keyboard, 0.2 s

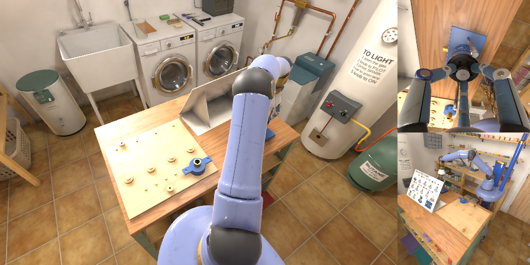R 294 619 639, -1 100 0, 28 1 -96, 34, tips 0 -25 147, 22 12 146, -21 13 146. Base. Head -29 49. Camera 755, 0 75 66, 100 0 0

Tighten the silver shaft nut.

> q3
